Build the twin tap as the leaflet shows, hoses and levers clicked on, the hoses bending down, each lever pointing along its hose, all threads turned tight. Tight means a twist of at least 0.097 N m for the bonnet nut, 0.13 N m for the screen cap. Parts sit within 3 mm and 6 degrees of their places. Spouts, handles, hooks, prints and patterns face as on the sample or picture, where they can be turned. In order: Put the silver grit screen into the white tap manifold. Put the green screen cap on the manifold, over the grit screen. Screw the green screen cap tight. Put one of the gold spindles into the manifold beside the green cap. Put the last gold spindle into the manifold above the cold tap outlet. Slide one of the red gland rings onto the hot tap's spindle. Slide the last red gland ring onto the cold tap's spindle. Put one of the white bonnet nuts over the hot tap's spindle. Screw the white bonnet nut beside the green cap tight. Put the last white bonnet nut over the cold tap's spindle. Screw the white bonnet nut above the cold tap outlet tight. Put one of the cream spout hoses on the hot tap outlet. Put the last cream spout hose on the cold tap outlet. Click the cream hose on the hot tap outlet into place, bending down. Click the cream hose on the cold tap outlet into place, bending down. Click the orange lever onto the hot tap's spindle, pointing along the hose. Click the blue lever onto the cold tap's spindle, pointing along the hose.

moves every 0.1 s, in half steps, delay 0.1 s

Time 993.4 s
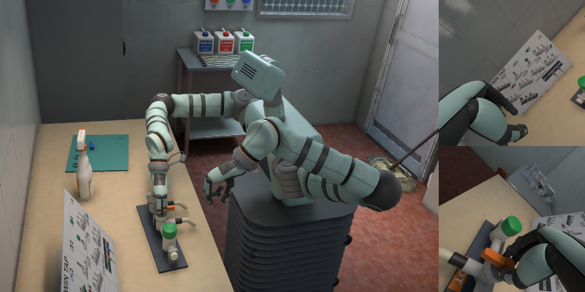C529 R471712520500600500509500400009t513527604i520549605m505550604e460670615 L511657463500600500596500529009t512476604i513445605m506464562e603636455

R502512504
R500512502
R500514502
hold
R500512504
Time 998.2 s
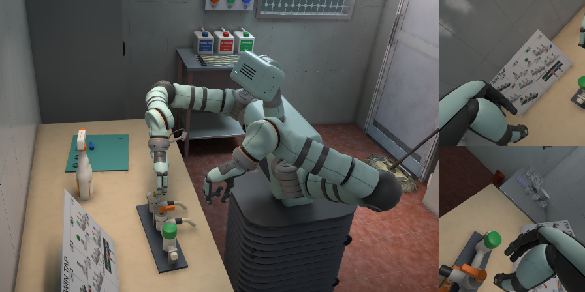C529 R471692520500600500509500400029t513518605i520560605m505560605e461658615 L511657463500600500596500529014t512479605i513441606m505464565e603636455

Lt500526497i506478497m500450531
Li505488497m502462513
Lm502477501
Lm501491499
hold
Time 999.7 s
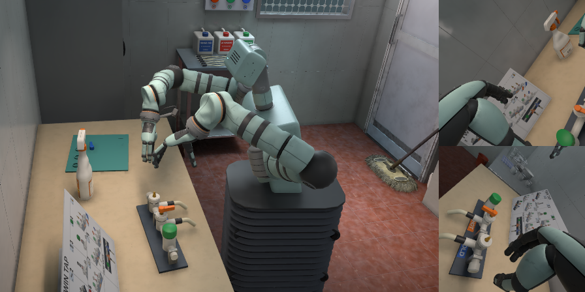C529 R455692566500600500487500401029t513518605i520560605m505560605e467658660 L480657502500600500600500506081t512511603i520411604m505411605e569636472

B501494489
B504490481
B508480464
B510471449
B511467442
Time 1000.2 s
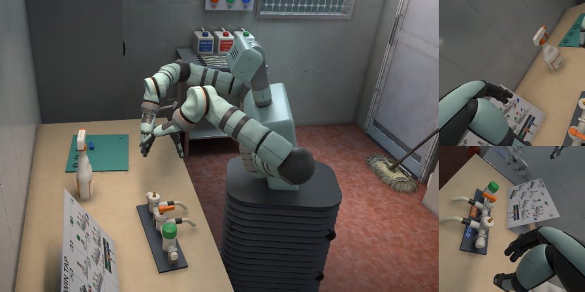C529 R451692582500600502477501403029t513518605i520560605m505560605e471658677 L471658515500600501600500497081t512511603i520411604m505411605e554636481

B511467442
B510471449
B507479462
B504490480
hold
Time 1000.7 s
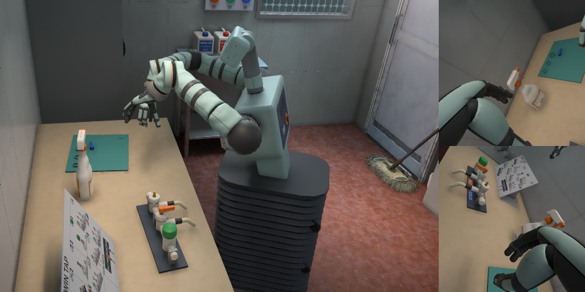C529 R445692626500600500459500409029t513518605i520560605m505560605e483658712 L451657557500600500597500477081t512511603i520411604m505411605e527636503

L501500490
hold
hold
hold
hold
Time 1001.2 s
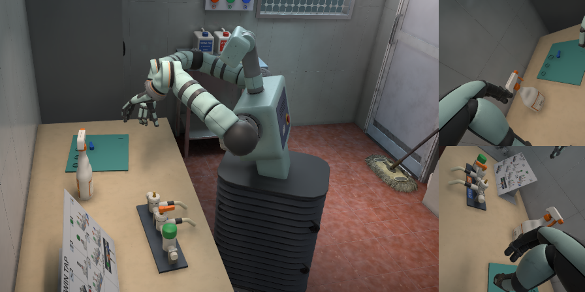C529 R445692626500600501458501409029t513518605i520560605m505560605e484658714 L450657557500600500597500476081t512511603i520411604m505411605e525636504

hold
hold
hold
R504496504
R507494513500504500500
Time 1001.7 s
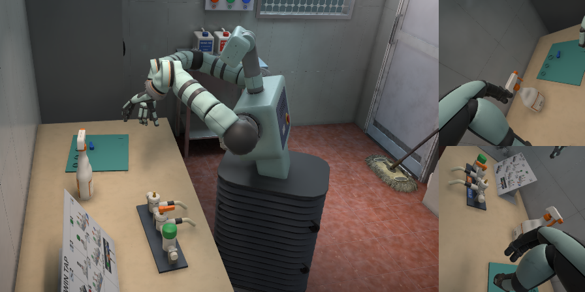C529 R445692626500600500458500409029t513518605i520560605m505560605e484658714 L450657558500600500597500476081t512511603i520411604m505411605e525636504

R512490523500508500500
R521484540500514500500
R531478560500522500500
R536472575500528500500
R541468585500530500500
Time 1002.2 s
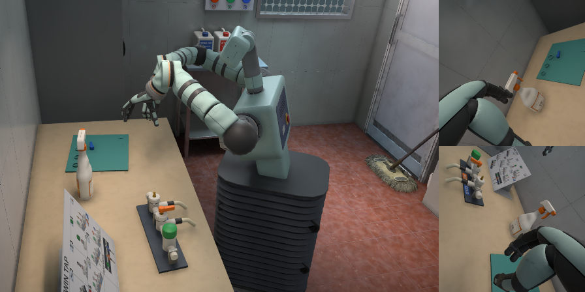C529 R449689635500600500448500415029t513518605i520560605m505560605e489654722 L450657558500600500597500476081t512511603i520411604m505411605e525636504

R544468589500532500500
R542468589500534498500
R542468589500534498500
R544468589502532498500
R544468589502532498500
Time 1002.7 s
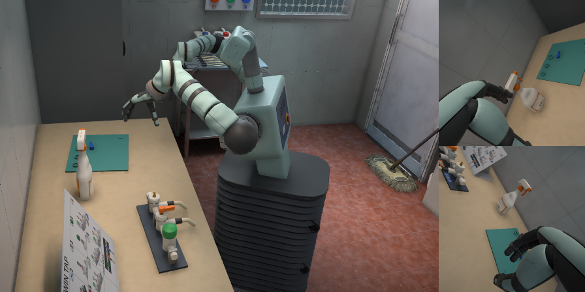C529 R459681659499600499424499435029t513518605i520560605m505560605e508646742 L450657558500600500597500476081t512511603i520411604m505411605e525636504

R544468589500532500500
R542468589502532500500
R542468589502532498500
R542468589500534498500
R542468589500534498500
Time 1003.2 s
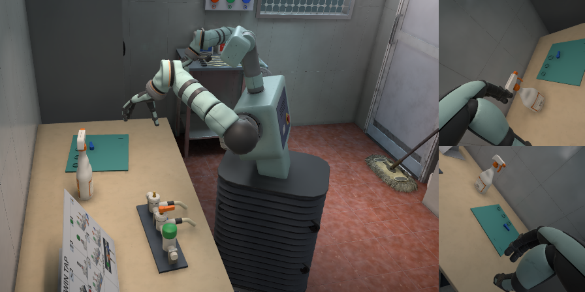C529 R471674683499600500408499460029t513518605i520560605m505560605e534641753 L450657558500600500597500476081t512511603i520411604m505411605e525636504

R544468589502532498500
R544466589502532500500
R542466589502534500500
R541468587502534498500
R542468589500532498500
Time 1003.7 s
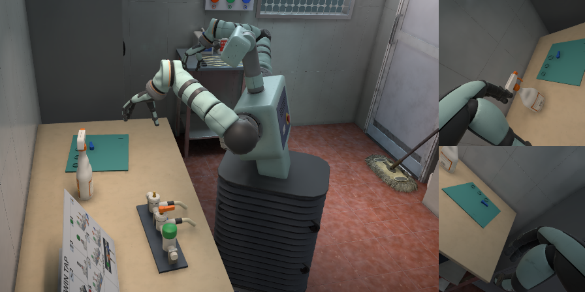C529 R482666707500600500400500491029t513518605i520560605m505560605e560642756 L450657558500600500597500476081t512511603i520411604m505411605e525636504

R541468587500532500500
R539470579502530500500
R534474567502526500500e534510493
R522482548502518500500
R514488529502510500500
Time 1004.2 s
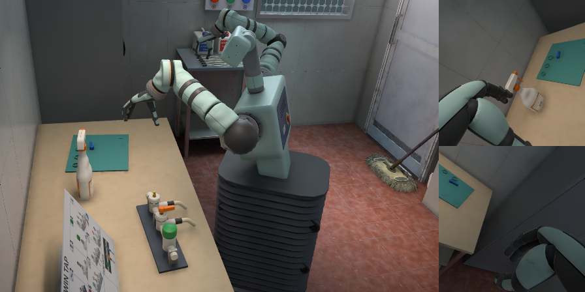C529 R492658729500600500402500519029t513518605i520560605m505560605e576645754 L450657558500600500597500476081t512511603i520411604m505411605e525636504

R507492513500506498500
hold
R502496500
hold
hold
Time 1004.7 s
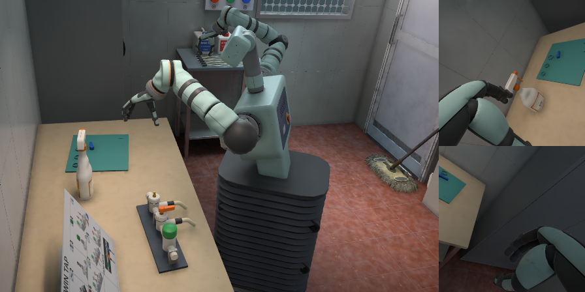C529 R494657733500600500403501525029t513518605i520560605m505560605e578645753 L450657558500600500597500476081t512511603i520411604m505411605e525636504

L498498500502498500500
L484498501506496499500e476508498
L466500507514492497500e455516496
L449506510520488494500e438522497
L431510518523484492500e420526501
L416518529525480488500e401530510
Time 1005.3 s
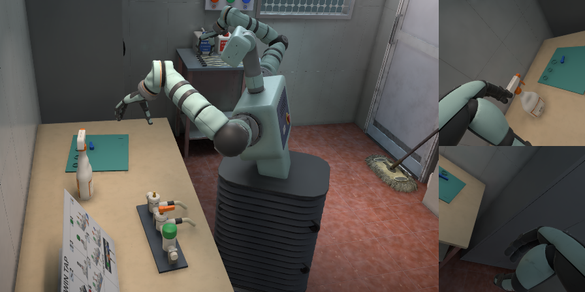C529 R494657733500600500403500525029t513518605i520560605m505560605e578646753 L443658560502599510598499482081t512511603i520411604m505411605e516639503

L405528544525476486500e388534524
L395542561525472484500e377536539
L390550580521470482500e373530559
L394560597512468481500e372530579
L403564615507466483500e378524601
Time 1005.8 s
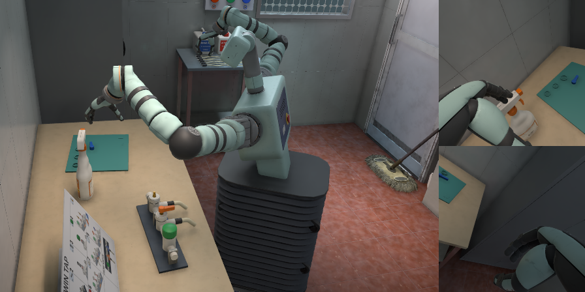C529 R493657733500600500403500525029t513518605i520560605m505560605e578646753 L416667574513593534599485504081t512511603i520411604m505411605e485647512

L414568628499466488500e391518616
L429566632494466495500e407514628
L443560633488466501500e425508637
L459550628485470509500e445502637
L472538619485474515500e463502632
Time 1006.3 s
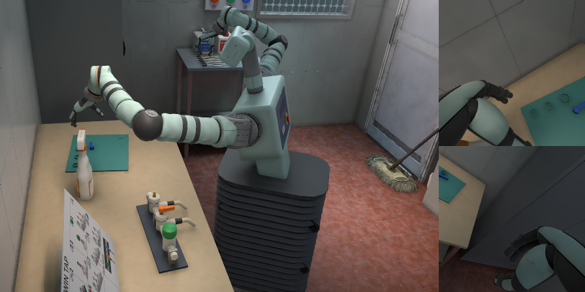C529 R493657733500600500403501525029t513518605i520560605m505560605e578646753 L393686609513593536590474534081t512511603i520411604m505411605e457651544

L481528604486478519500e478504620
L488518589488480521500e489500609
L494508573490484521500e498500593
L499500554494490519500e500504570
L501498534495494512500e504502548
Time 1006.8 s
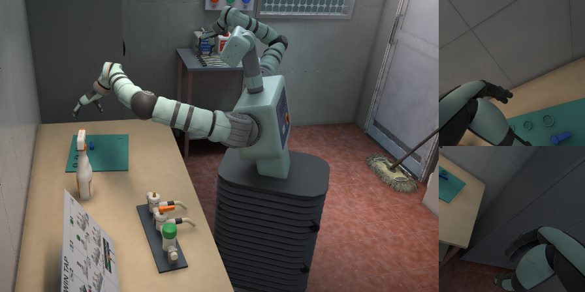C529 R494657734500600500403501525029t513518605i520560605m505560605e578646753 L386694636492597524584494554081t512511603i520411604m505411605e452651575

L501498516497496506500
L502496504500498504500
L502498498
hold
hold
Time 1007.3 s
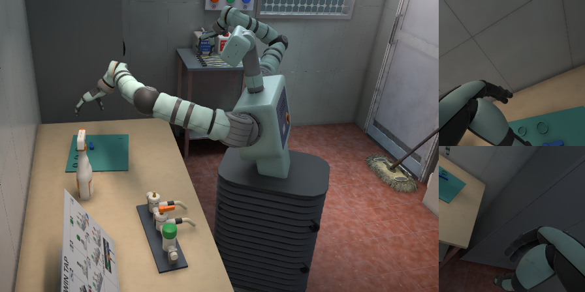C529 R494657734500600500403501525029t513518605i520560605m505560605e578645753 L386694641485597521582500557081t512511603i520411604m505411605e452651581

hold
hold
L504496496
hold
L502496496
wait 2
L502508498t500498500i500502500m500502500
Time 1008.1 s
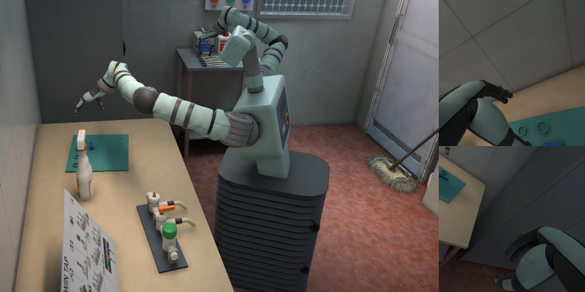C529 R494657734500600500403500525029t513518605i520560605m505560605e578645753 L386694641485597521582500557081t512511603i520411604m505411605e452650580

L502522498t500493501i500507501m500507500
L502542498t500488501i500512500m500512500
L502560498t500485501i500513500m500513500
L502572496500502500500t500487500i500512500m500513500
L502574498t500488500i500513500m500512500
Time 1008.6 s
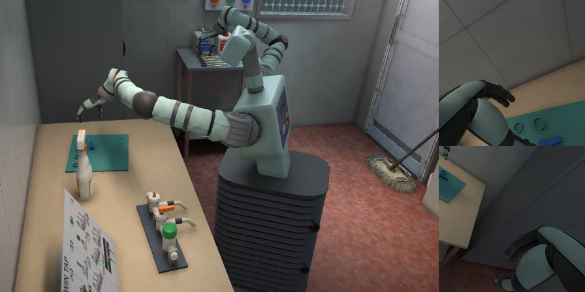C529 R494657734500600500403500525029t513518605i520560605m505560605e578645753 L386704641485597521582500557064t512499604i520424605m505422605e451655580

L502566498t500488500i500513500m500512500
L502554496t500488500i500511500m500512500
L502536496t501497500i500501500m500501500
L502520498t501491498i500503499m500503499
Lt500498500i500503500m500504500
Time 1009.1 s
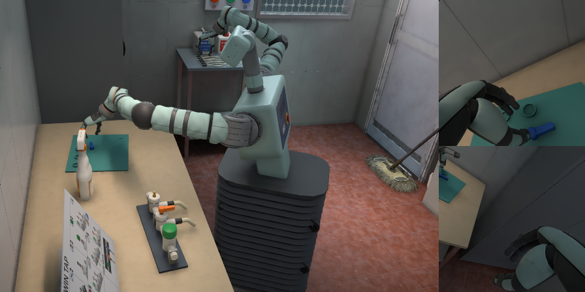C529 R494657734500600500403500525029t513518605i520560605m505560605e578645753 L385721640485597521583500556031t513483605i520440605m505439605e450664581

Lt500497500m500504500
L502496498t500499500i500501500m500501500
Lt501489498i499505499m500504499
L502498498t500499500i500501500m500501500
L502504498t500494499i500503500m500504500
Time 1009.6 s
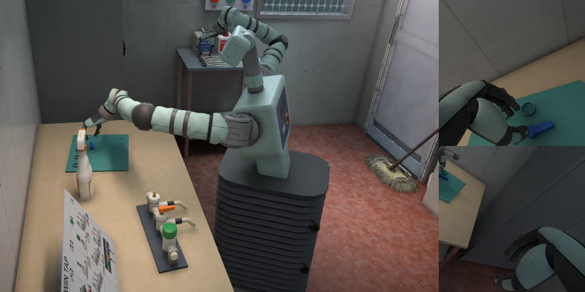C529 R494657734500600500403500525029t513518605i520560605m505560605e578645753 L385722640485597521583500556022t513477604i520443605m505442605e450665581

L502512498502498500500t499505501i501498501m500499501
L502526498502496500500e501514514
L502538498500496500500e501520516
L502540498i500499500
L502538498
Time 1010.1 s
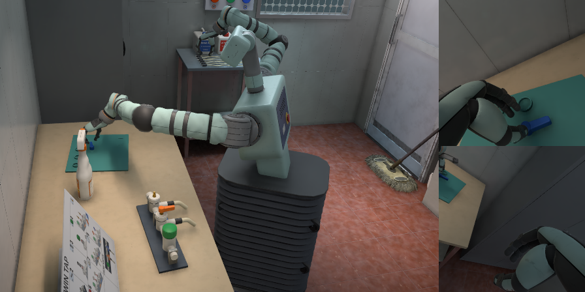C529 R494657734500600500403500525029t513518605i520560605m505560605e578645753 L385728641485597521581500558023t512478604i520443606m505443605e450668583

L502526496
L504514496
hold
L502498498
hold
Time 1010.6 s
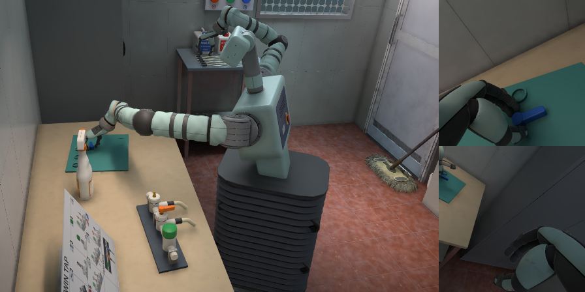C529 R494657734500600500403500525029t513518605i520560605m505560605e578646753 L385735640485597521581500558024t512479604i520443605m505442605e451672584

hold
Lt500497500i500503500m500503500
Lt500495500i500505500m500505500
Li500505500
Lt500496500i500506500m500505500
Lt500496500i500506500m500505500
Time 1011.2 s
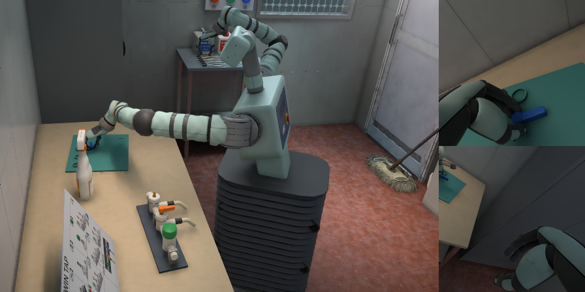C529 R494657734500600500403501525029t513518605i520560605m505560605e578646753 L385735640485597521581500558016t512475604i520447606m505446605e451672584

Lt500501500i500501500m500505500
Li499500499m500506500
Lm500506500
Lt501494499i499505499m500502499
Lt501488497i499507499m500503498
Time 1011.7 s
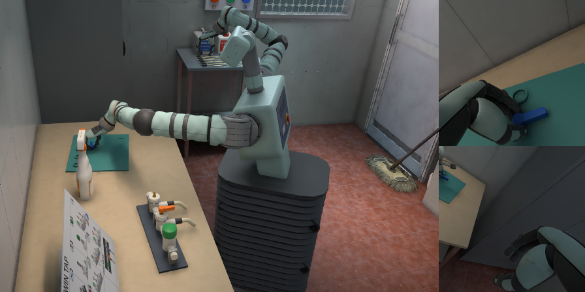C529 R494657734500600500403500525029t513518605i520560605m505560605e578646753 L385735640485597521581500558014t512476605i520449605m506451606e451672584

Lt501484496i499508498m499504497
Lt501486496
Li499508497
Lm500505498
L502498498t502491497i499506498m500503498
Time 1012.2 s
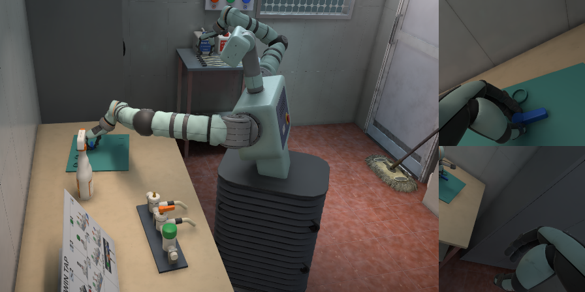C529 R494657734500600500403500525029t513518605i520560605m505560605e578646753 L385735640485597521581500558011t512474604i521450606m505450605e451672584

Lt502491498m500503499
L502492498
L502484498
L502466498
L504448496
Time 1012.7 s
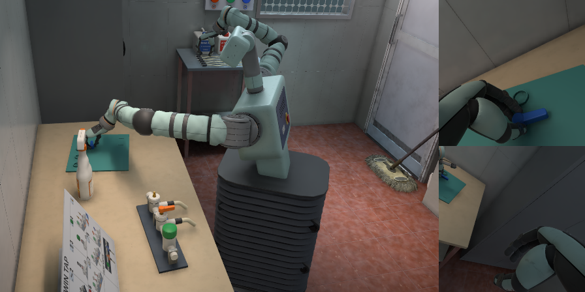C529 R494657734500600500403501525029t513518605i520560605m505560605e578646753 L385733640485597521581500558011t512474605i521450606m505450605e450671584

L509436489500504500500
L516430479500508500500
L529436461500516500500t502489497i498507498e499454436
L541444444500524498500t502488497
L552454427500530498500t502487496i498508497m500504498
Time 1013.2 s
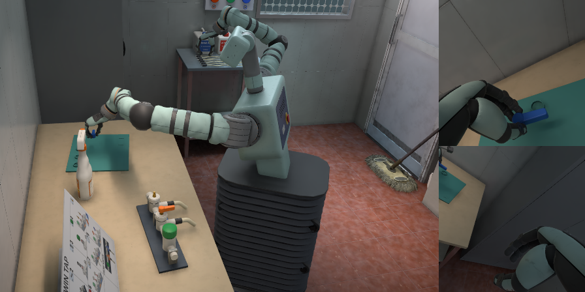C529 R494657734500600500403501525029t513518605i520560605m505560605e578646753 L390716635486597522586500551011t512474605i521450606m505450605e450661573

L559462419500534498500
L563466416500536498500t502487496i498509497
L563466416500538498500
L563466416500538498500
L563468416500536498500
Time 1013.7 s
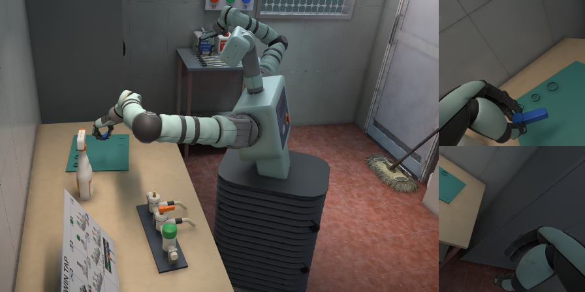C529 R494657733500600500403500524029t513518605i520560605m505560605e578646753 L406707613495597525598500520011t512474605i520450606m505450605e458653541

L563472416500536498500
L563480416500538498500
L563488414500538498500
L563492414500538498500
L563496416500538498500
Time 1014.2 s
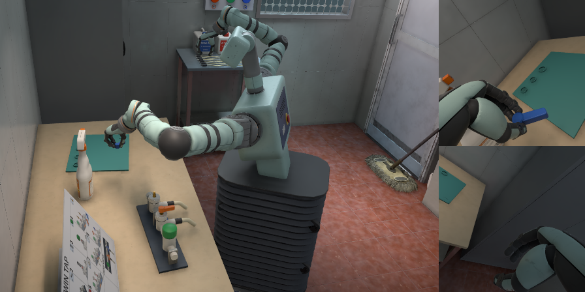C529 R494657733500600500403501524029t513518605i520560605m505560605e578646753 L424701591504597525599500485011t512474605i520450606m505450605e481650514

L563498416500538498500
L563498416500538498500
L563498416500538498500
L563498414500538498500e591496480
L563498414500538498500e583506485
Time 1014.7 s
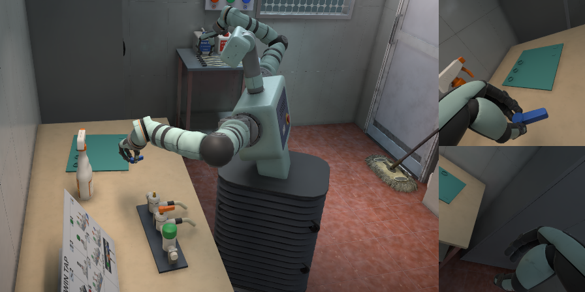C529 R494657733500600500403501525029t513518605i520560605m505560605e578646753 L442701568513597522587499451011t512474605i520450606m505450605e510645502

L563496418502538500500e575512490
L561498419500538500500e566516494
R502498500 L558504425500534498500e552516498
L551510433500530498500
L536514451500524498500
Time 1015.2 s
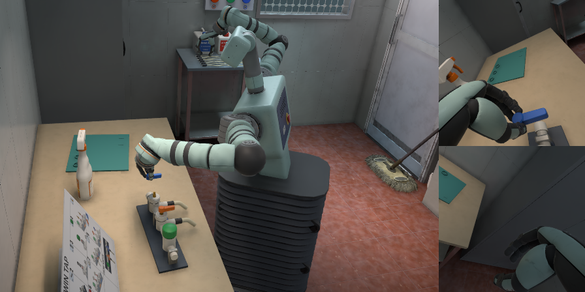C529 R494657733500600500403501524029t513518605i520560605m505560605e578646753 L458702547519597517567500425011t512474605i520450606m505450605e531649500

L525518466498516498500
L514518481t502489497m500503499
L505514494t502491497i498508497m500502499
L502506500
hold
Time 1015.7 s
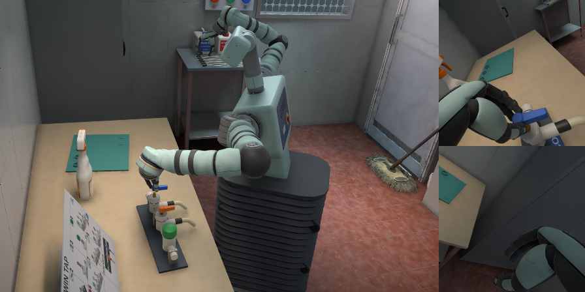C529 R494657733500600500403500525029t513518605i520560605m505560605e578646753 L463707540521597515559499419012t512474605i520450606m505450605e535650500

Lm500501500
hold
hold
hold
hold
L500498502
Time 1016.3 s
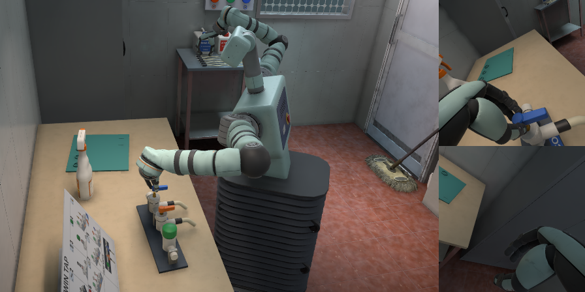C529 R494657733500600500403500525029t513518605i520560605m505560605e578646753 L463707540521597515559499419012t512474604i520450606m505450606e535650500

Lt502489497m500503499
hold
hold
L500498500506500496500t502488497i499508497
L498500498511498487500
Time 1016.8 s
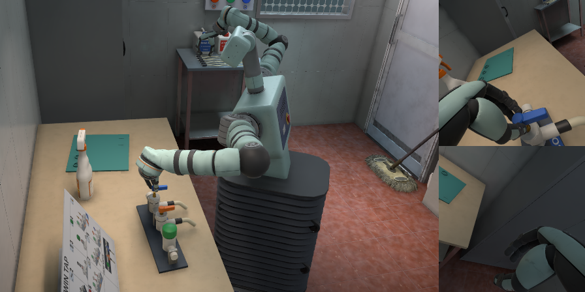C529 R494657733500600500403500525029t513518605i520560605m505560605e578646753 L463707541522596515559499419012t512474604i520450606m505450605e535650500

L498502498513496485500
L500506500509498489500
L500508500
L502506500502500500500
L502506500
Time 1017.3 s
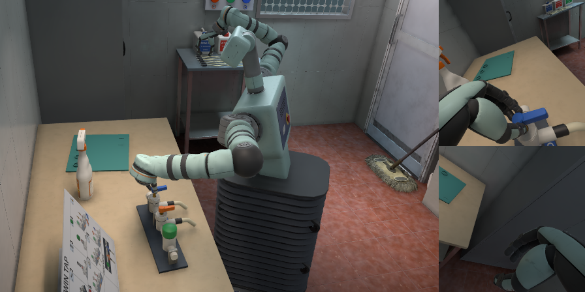C529 R494657733500600500403501525029t513518605i520560605m505560605e578646753 L462709541530593523560500420011t512474604i520450605m505450606e530650499

L502506500
L502504500
hold
hold
hold
L502500500500498500500t503484495i498511496m500505498
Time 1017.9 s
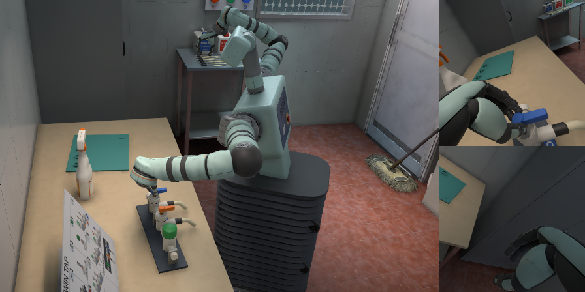C529 R494657733500600500403500525029t513518605i520560605m505560605e578646753 L462711541530592524560501420011t512474604i520450605m505450606e530650499

L502502500t504480493i497513495m500507497
L502504500
L502508500t503482494m500506498
L502508500t503480493i497514495
L502508500t503477491i497515494m499507497
